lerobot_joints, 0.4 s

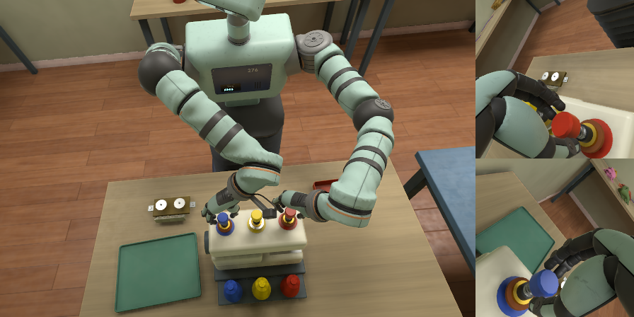R joints 137 24 -125 71 156 -112 173, 566 -84 267, 0 0 -100, 12 -99 0, 33, tips 13 17 104, 20 62 106, 5 63 106. L joints 97 39 -58 57 162 -121 -38, 568 84 268, 0 0 -100, 54 84 0, 33, tips 12 -17 104, 20 -62 106, 5 -62 105. Torso joints 185. Base. Camera 817 -31 903, -55 -1 -83, 7 100 -6
{"right_j1.pos": 137.1, "right_j2.pos": 23.9, "right_j3.pos": -125.2, "right_j4.pos": 70.7, "right_j5.pos": 155.6, "right_j6.pos": -112.4, "right_j7.pos": 173.2, "right_grip.pos": 41, "right_thumb_x.pos": 12.6, "right_thumb_y.pos": 16.6, "right_thumb_z.pos": 104.3, "right_index_x.pos": 20.1, "right_index_y.pos": 62.2, "right_index_z.pos": 105.5, "right_middle_x.pos": 4.8, "right_middle_y.pos": 62.7, "right_middle_z.pos": 105.6, "left_j1.pos": 97.0, "left_j2.pos": 39.0, "left_j3.pos": -58.4, "left_j4.pos": 56.5, "left_j5.pos": 162.1, "left_j6.pos": -120.7, "left_j7.pos": -37.6, "left_grip.pos": 40, "left_thumb_x.pos": 12.3, "left_thumb_y.pos": -17.1, "left_thumb_z.pos": 104.5, "left_index_x.pos": 20.3, "left_index_y.pos": -62.5, "left_index_z.pos": 105.6, "left_middle_x.pos": 5.3, "left_middle_y.pos": -62.1, "left_middle_z.pos": 105.2, "t1.pos": 185.4, "forward.pos": 0.0, "left.pos": 0.0, "turn_left.pos": 0.0}

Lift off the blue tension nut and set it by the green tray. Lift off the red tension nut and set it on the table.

{"right_j1.pos": 136.9, "right_j2.pos": 24.1, "right_j3.pos": -124.9, "right_j4.pos": 71.2, "right_j5.pos": 154.7, "right_j6.pos": -112.1, "right_j7.pos": 172.5, "right_grip.pos": 26, "right_thumb_x.pos": 12.7, "right_thumb_y.pos": 23.5, "right_thumb_z.pos": 104.4, "right_index_x.pos": 20.2, "right_index_y.pos": 57.6, "right_index_z.pos": 104.6, "right_middle_x.pos": 5.0, "right_middle_y.pos": 55.7, "right_middle_z.pos": 105.7, "left_j1.pos": 94.7, "left_j2.pos": 37.9, "left_j3.pos": -53.5, "left_j4.pos": 56.9, "left_j5.pos": 159.5, "left_j6.pos": -123.1, "left_j7.pos": -34.7, "left_grip.pos": 23, "left_thumb_x.pos": 12.4, "left_thumb_y.pos": -24.1, "left_thumb_z.pos": 104.5, "left_index_x.pos": 20.3, "left_index_y.pos": -52.6, "left_index_z.pos": 105.7, "left_middle_x.pos": 5.3, "left_middle_y.pos": -53.8, "left_middle_z.pos": 105.3, "t1.pos": 186.2, "forward.pos": 0.0, "left.pos": 0.1, "turn_left.pos": 0.0}
